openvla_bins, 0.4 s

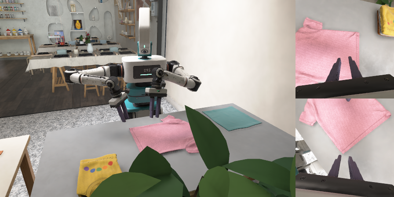R -146 130 1265, 25 88 41, -46 48 -74, 28. L 40 104 1178, -8 99 9, -86 -2 -51, 30. Base. Camera 1478, 0 -92 -38

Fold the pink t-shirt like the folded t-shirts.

133 127 129 116 79 122 61 156 108 184 139 230 139 59 128 128 128
